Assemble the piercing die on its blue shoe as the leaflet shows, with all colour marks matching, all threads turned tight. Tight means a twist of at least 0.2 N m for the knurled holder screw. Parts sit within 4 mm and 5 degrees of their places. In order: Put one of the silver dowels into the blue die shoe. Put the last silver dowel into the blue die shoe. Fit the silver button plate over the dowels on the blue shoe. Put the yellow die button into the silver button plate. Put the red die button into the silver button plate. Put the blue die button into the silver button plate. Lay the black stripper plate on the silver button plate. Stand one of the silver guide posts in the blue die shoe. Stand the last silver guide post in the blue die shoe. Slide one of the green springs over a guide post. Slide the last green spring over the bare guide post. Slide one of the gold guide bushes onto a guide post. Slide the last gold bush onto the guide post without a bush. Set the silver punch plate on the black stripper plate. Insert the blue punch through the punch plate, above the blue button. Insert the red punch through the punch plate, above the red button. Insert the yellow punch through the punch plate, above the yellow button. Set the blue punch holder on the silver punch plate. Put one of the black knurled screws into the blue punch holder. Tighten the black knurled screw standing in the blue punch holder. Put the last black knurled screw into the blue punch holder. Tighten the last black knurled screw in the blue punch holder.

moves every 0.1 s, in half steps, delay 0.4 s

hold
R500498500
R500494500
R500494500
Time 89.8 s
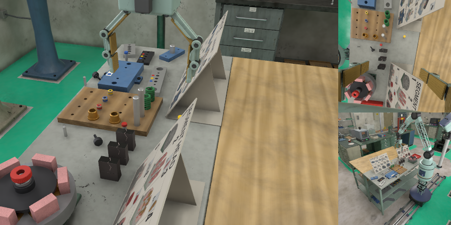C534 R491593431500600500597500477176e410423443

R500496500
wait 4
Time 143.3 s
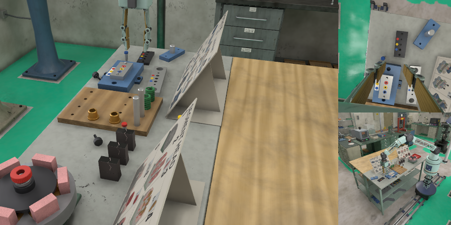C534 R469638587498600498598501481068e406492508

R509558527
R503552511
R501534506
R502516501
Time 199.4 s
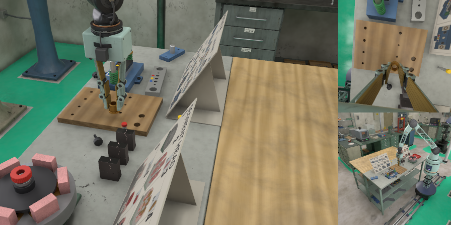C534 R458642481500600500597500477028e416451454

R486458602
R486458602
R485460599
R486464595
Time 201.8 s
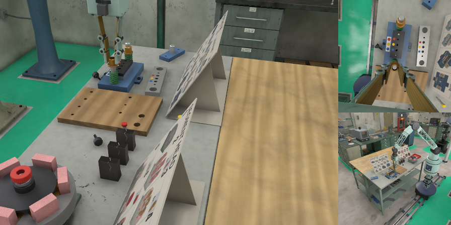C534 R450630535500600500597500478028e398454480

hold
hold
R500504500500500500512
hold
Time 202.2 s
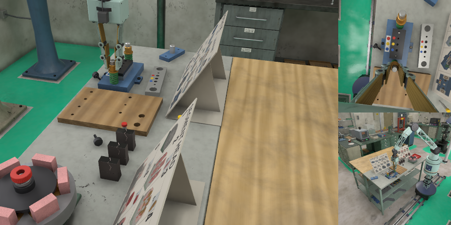C534 R450635535500600500597500478028e400458483

hold
hold
hold
hold
R500474500
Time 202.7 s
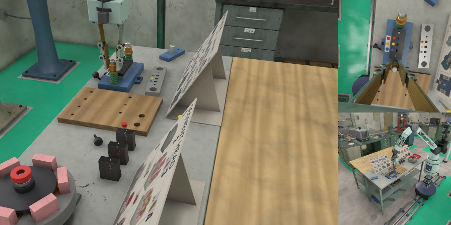C534 R450636535500600500597500478040e400458483

R500448500500500500536
R506428501
R517434506
R545460519499498502500
R566488527499494502500
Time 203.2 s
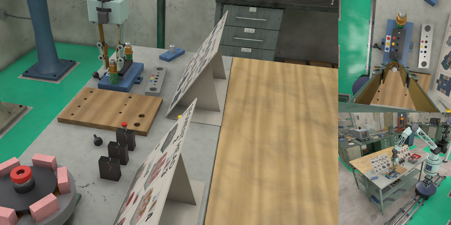C534 R450634535500600500597500478040e400457482

R574514529
R564522526500496500500
R564544526501496498500
R572568528501494498500
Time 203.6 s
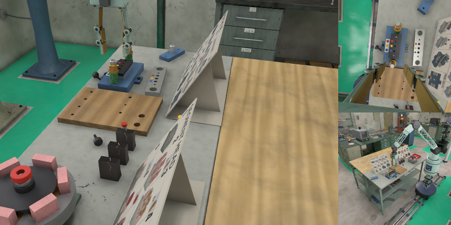C534 R454621536500600500598500478076e397451478

R577582531501494498500
R577580531502494497500
R572576528
R563568523503496495500
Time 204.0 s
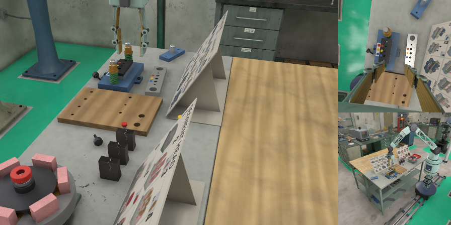C534 R469625542499600499598501482076e406462482

R544552516
R526534511503498495500
R511516505
R503506502
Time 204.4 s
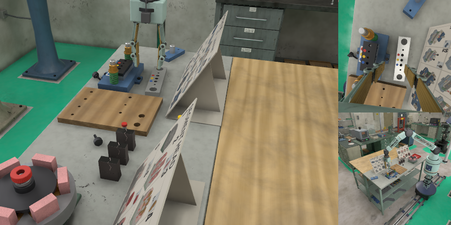C534 R484641549498600498599502485076e419482488

hold
hold
R500522500
R497540501
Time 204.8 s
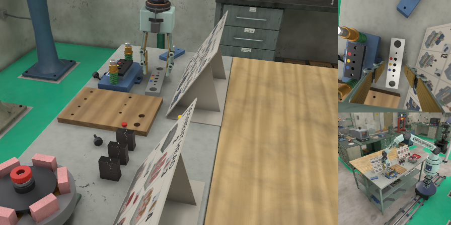C534 R491649551499600499599501487076e423491490

R499546502
R500532500
R500516500
R500506500
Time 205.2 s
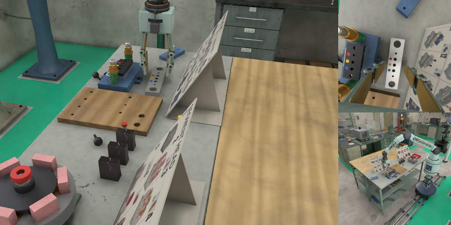C534 R491650551500600500599500487076e423491490

hold
R500500500500500500468
hold
hold
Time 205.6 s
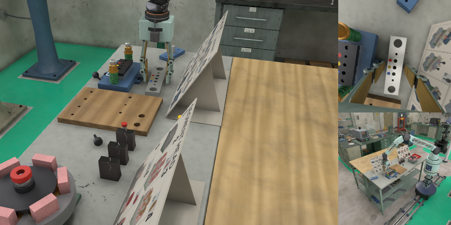C534 R491658551500600499599500487076e425495492

hold
hold
hold
hold
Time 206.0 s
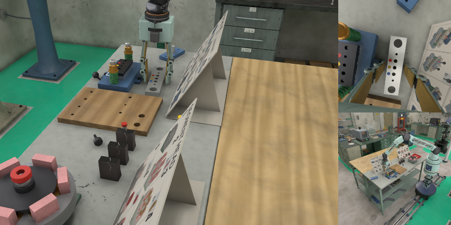C534 R491658551500600500599500487069e425495492

hold
R500478500
R500454500
R497424501
R492400502
R474400505500502500500
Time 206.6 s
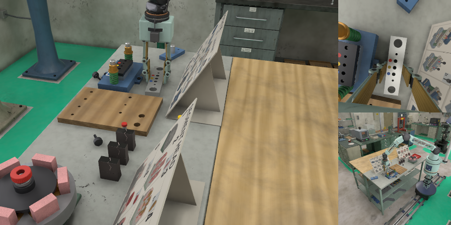C534 R491658551500600500599500487055e425495492

R453408508500504500500
R434420511500504500500
R427424511499506502500
R428426509499506502500
